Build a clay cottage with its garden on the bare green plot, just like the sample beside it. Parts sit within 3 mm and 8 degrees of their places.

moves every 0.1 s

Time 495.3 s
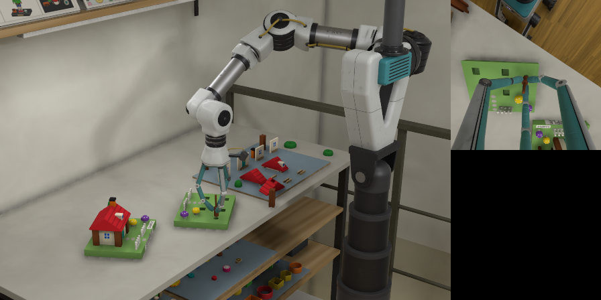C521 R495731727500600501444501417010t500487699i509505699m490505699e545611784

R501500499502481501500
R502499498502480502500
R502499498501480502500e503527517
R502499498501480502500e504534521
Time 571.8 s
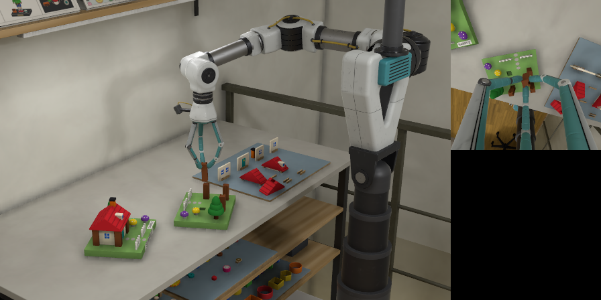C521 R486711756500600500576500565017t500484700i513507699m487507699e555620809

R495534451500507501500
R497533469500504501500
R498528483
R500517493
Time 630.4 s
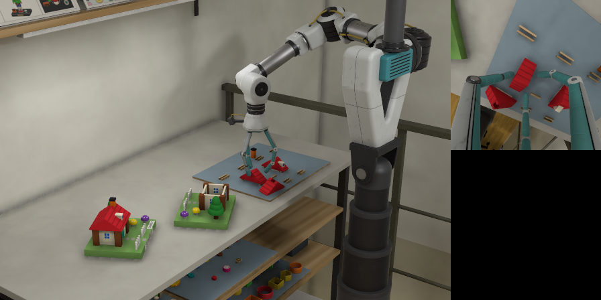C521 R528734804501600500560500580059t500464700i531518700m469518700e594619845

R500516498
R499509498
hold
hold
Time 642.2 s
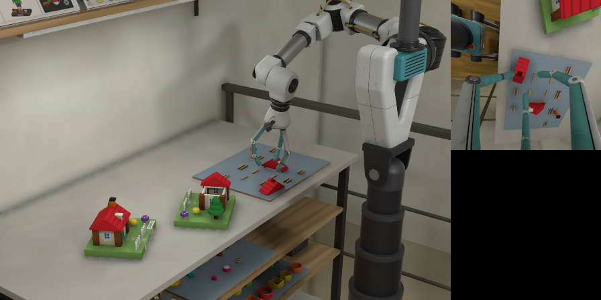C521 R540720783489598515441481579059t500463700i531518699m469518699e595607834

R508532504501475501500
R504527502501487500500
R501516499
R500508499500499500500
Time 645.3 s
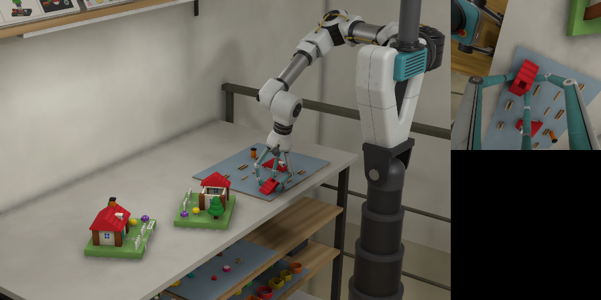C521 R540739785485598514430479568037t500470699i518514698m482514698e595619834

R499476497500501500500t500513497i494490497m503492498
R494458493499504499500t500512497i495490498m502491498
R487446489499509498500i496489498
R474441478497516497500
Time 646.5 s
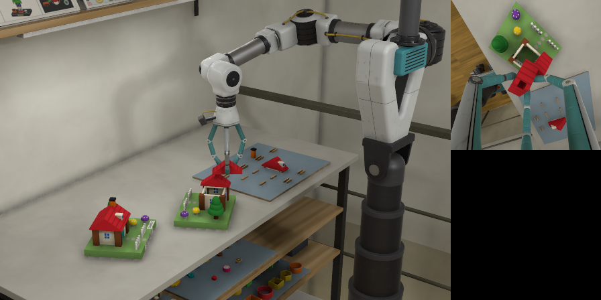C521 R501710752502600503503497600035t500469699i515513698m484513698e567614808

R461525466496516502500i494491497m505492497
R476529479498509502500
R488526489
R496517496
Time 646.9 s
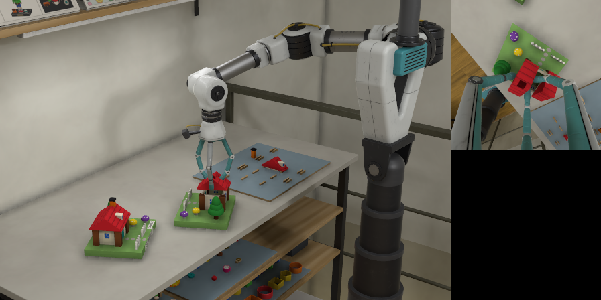C521 R493720745501600500514500599034t500469699i515513698m484513697e560622798

R499508498i496490498m504491499
R500502499500500501500
R501500499500500501500
hold
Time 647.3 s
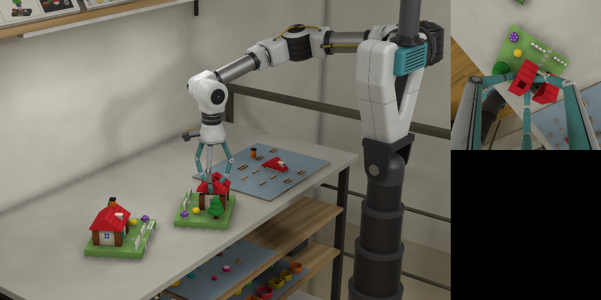C521 R493721745500600500514500599034t500469699i515513698m484513698e560623797

hold
Rm503491497
R500500499499499499500
R500501499
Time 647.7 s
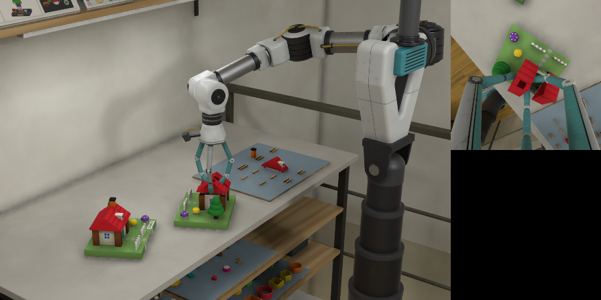C521 R493721745501600499514501599034t500469699i515513698m484512697e560624797

R500502499
R500502499i497490498
R501502499
R501503499
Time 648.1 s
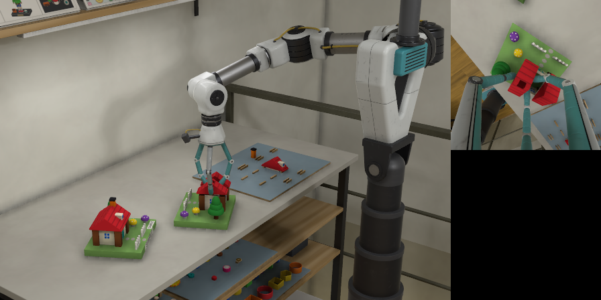C521 R493722745501600499514501599034t500469699i516512698m484512697e560625797

R501504499m502491499
R500505499
R500504499
hold
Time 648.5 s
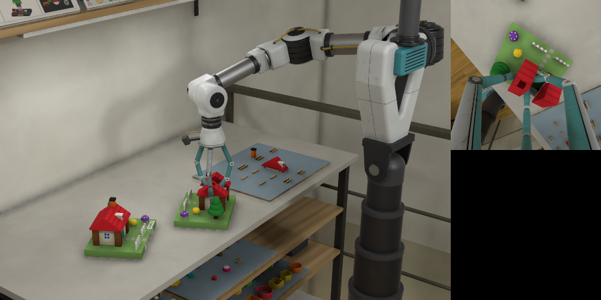C521 R493724745501600499514501599035t500469699i515512698m484512698e560626797

hold
Ri498489498m502490498
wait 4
R501500498
hold
hold
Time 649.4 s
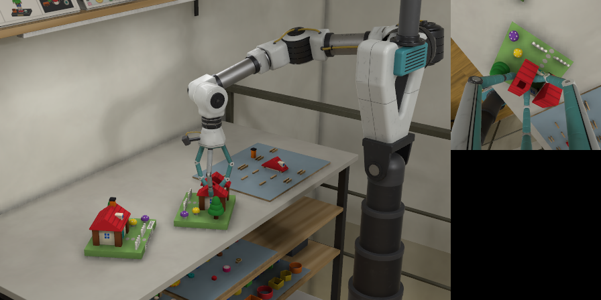C521 R493724745501600499514501599034t500469699i516512698m484512698e560626797

Ri499489498m501490498
R500500499
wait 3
Rt500507499i500495500m500495500
Rt500501500i500500501m500500501
Rt500499500i501500500m499500500
Rt500498500i502500500m498500500
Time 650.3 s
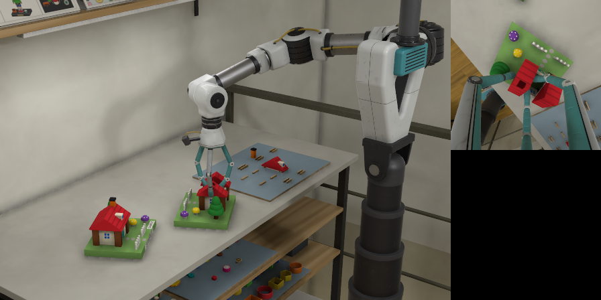C521 R493724745501600499514501599037t500467699i516513698m483513698e560626797

Rt500498500i503500500m497500500
Rt500498500i503501500m497501500
Rt500491500i514506501m487506501
Rt500487500i518509501m482509501
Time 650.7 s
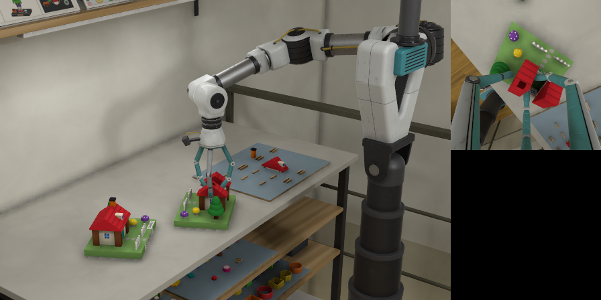C521 R493725745501600499514501599046t500463699i521515698m479515698e560626797

Rt500483500i521510501m479510501
Rt500486500i517508500m483508500
Rt500492500i511505500
Rt500499500m495503500
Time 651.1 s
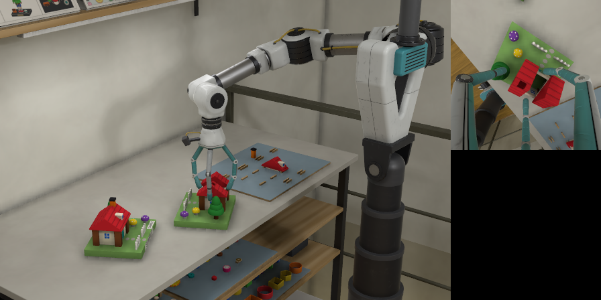C521 R493725745501600499514501599093t500444699i545526699m455526699e560626797

Rt500502500
hold
R501494499
R501483499
R506470506500501500500
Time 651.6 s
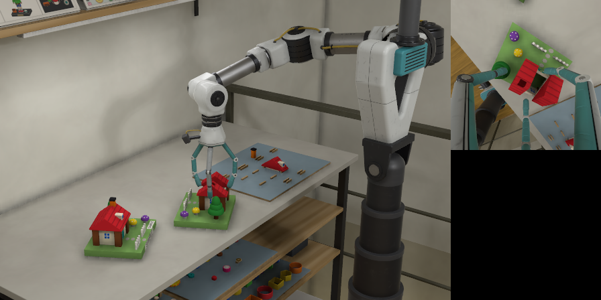C521 R493723745501600499514501599094t500446699i546527699m454527699e561625797

R513459518500502500500
R523458534500504500500
R532464549500506500500
R539475559500509500500
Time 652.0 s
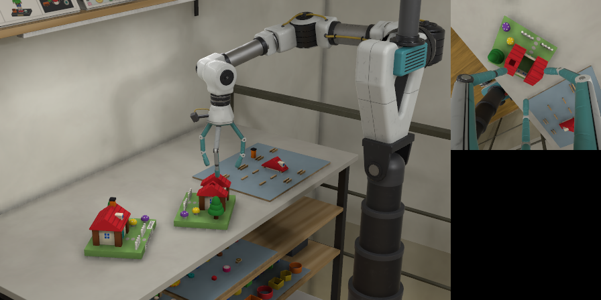C521 R501709757500600499519501598094t500446699i546527699m454527699e567616809

R542485565500512499500
R543492566500514499500
R543497566500515499500
R543500566501515499500
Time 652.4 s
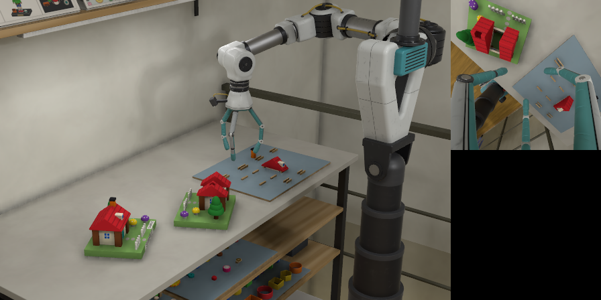C521 R515706780500600499534501594094t500446699i546527699m454527699e584612827

R543503565501515499500
R543507565501515499500
R542511564501515500500e557499529
R541518563501513500500
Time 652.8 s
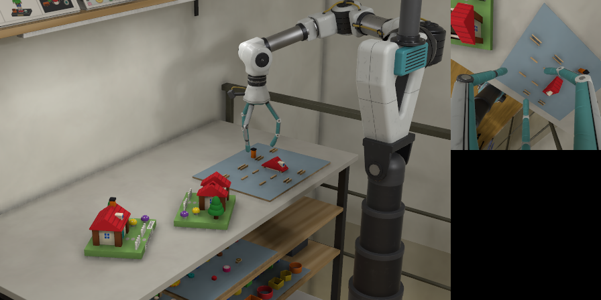C521 R529709803499600499550501586094t500446699i546527699m454527699e604612839

R539526560501511500500
R534535551500509499500
R526541540500507499500
R517540525
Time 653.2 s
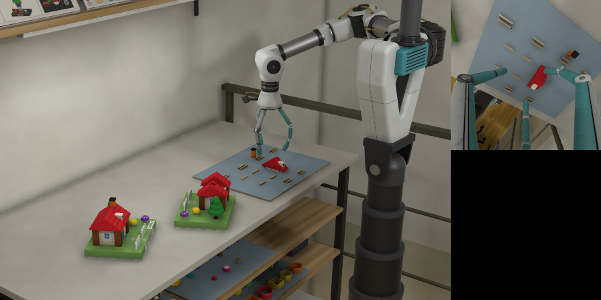C521 R540721820500600499559501581094t500446699i546527699m454527699e619616845

R509535513501502500500
R504524505
R501512500
hold
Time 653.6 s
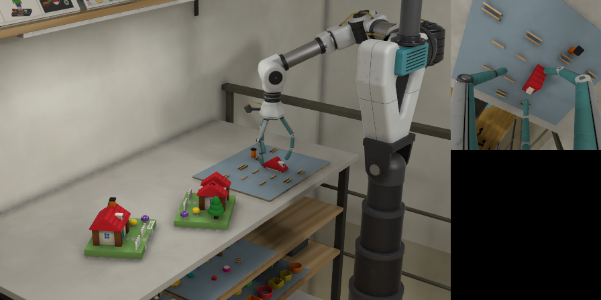C521 R542729822500600500560500580094t500446699i546527699m454527699e621621845

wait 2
R500499499
Rt500498500i503501500m497501500
Rt500492500i507504500m492504500
Rt500489500i510506500m490506500
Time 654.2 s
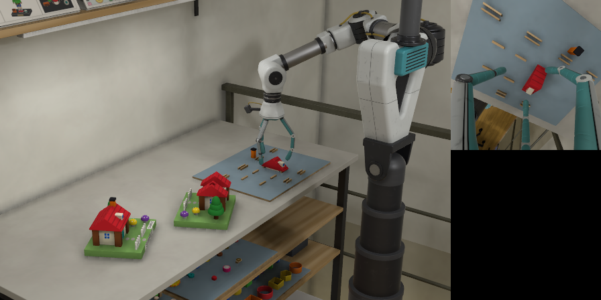C521 R542729822500600500560500580104t500441700i550529699m449529699e620621845

Rt500491500
hold
hold
R500500499m499500500
R500506499
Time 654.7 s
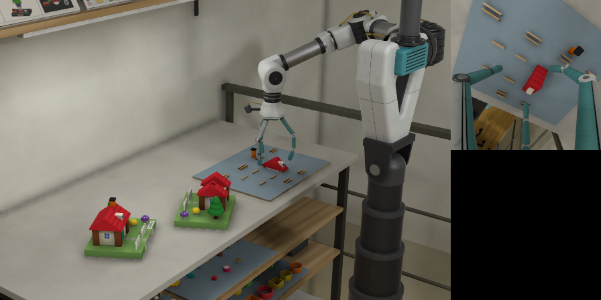C521 R542729823500600500560500580117t500435700i556532699m444533699e620621845

R499513499
R499520499
R500524499
R501523499e495511497
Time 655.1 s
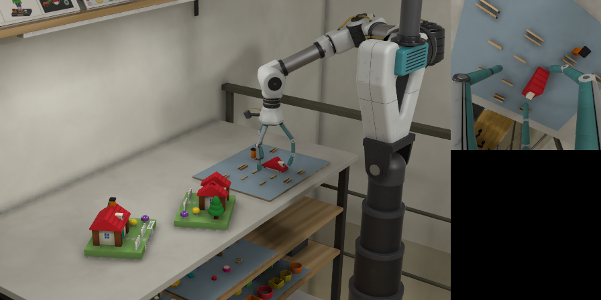C521 R542735823500600500560500580117t500435700i556532699m444532699e619625844

R501518498
R500511498
hold
hold
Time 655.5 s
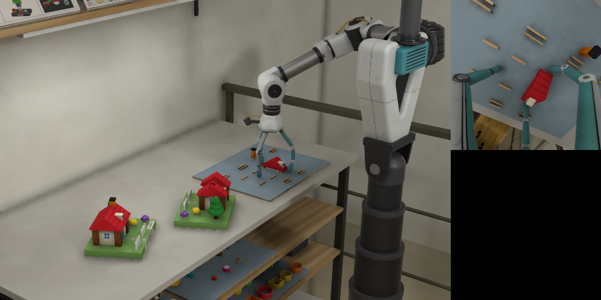C521 R542741823500600500560500580117t500435700i556532699m444533699e618627843

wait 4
R500498499
hold
hold
Ri489494500m511494500
hold
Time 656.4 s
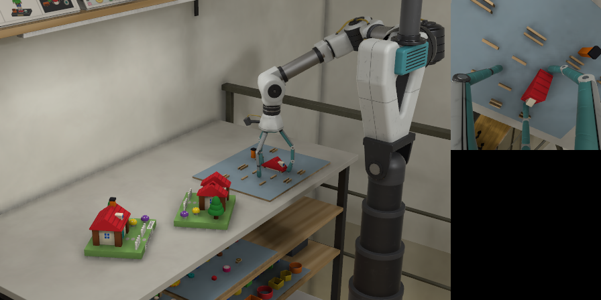C521 R542741823500600500560500580110t500435700i551530699m448530699e618627844

Ri490494500m510494500
Ri491495500m511494500
Ri488495500m512496500
Ri487497500m513497500
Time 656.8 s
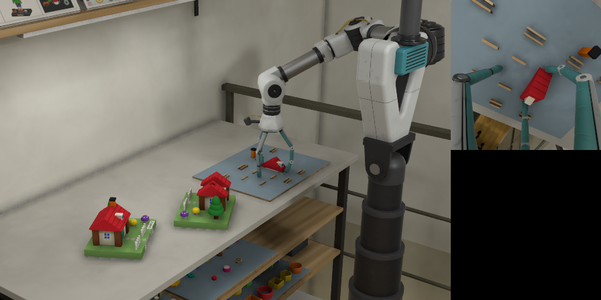C521 R542741823500600500560500580106t500435700i550526699m450526699e618627844

Ri486500500m514500500
Ri485501500m515501500
hold
hold
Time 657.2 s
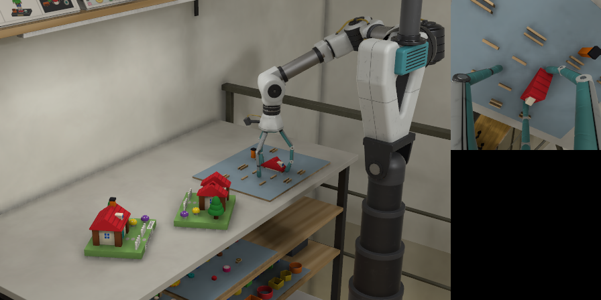C521 R541740823500600500560500580107t500435700i550528700m450528700e618627844

hold
R500488498
R499476497500502500500
R494459491500509500500
R489448483500519500500
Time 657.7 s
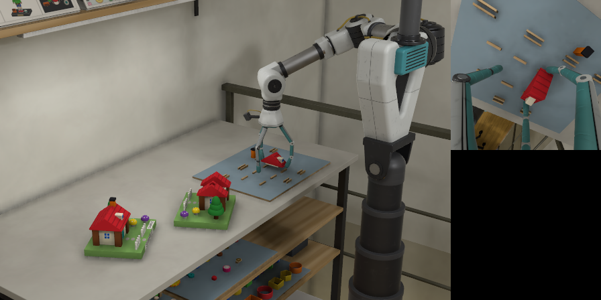C521 R541734822500600500562500578108t500435700i550529700m450529700e619623844

R480446471500534499500
R473451462500546499500e474478493
R470462457500553499500e466483489
R469472457500556499500e465488487
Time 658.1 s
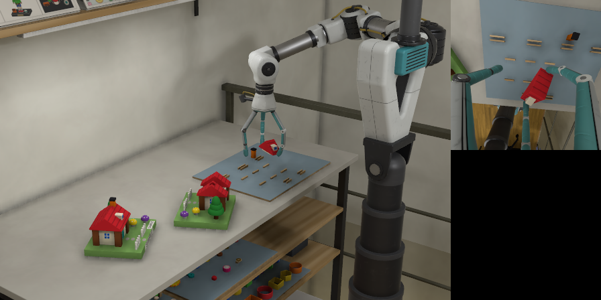C521 R533718811500600500591500542108t500435700i550529700m450529700e611616842

R471479458500557500500e465492485
R471484460500558500500
R472487461500558500500
R473490461500558500500
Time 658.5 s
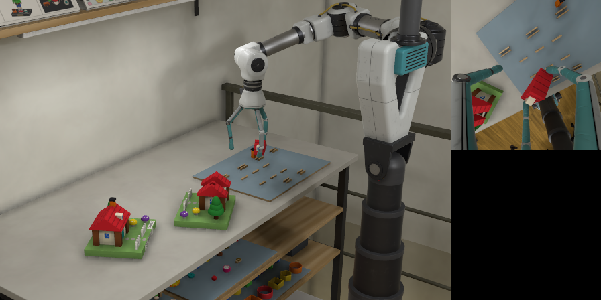C521 R523712798500600500597500476108t500435700i550529700m450529700e599613837

R473492461500558500500
R472492460500558500500
R470494458500558500500
R468495455500557500500
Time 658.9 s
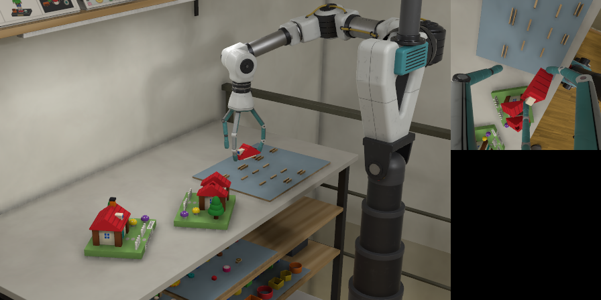C521 R514710785500600500560500420108t500435700i550529700m450529700e587613829

R465496450500556500500e458498464
R462497446500554500500e456500458
R462500447500544500500
R466505452500532500500
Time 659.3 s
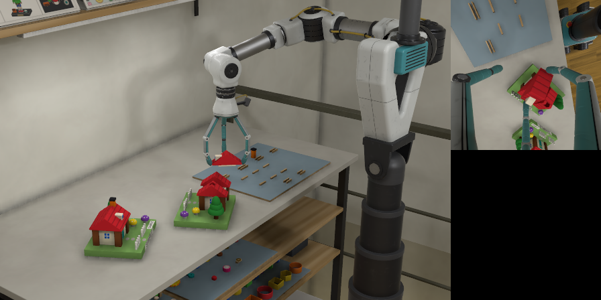C521 R503709770500600500508500400108t500435700i550529700m450529700e572613815

R476512465500518501500
R486515479
R495513491500503501500
hold
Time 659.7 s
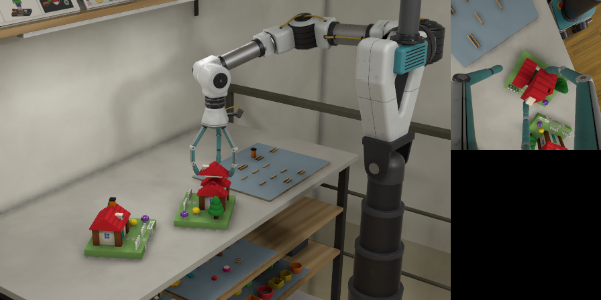C521 R495713759500600500486500401108t500435700i550529700m450529700e566617807

R500501499
hold
hold
R500499498501500501500
R500500497503499501500
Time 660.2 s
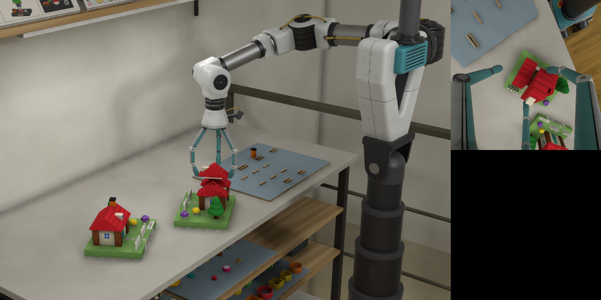C521 R495714759500600500486500401108t500435700i550529700m450529700e566617807

R501501496
R501501496503499501500
R500501497
R500501498
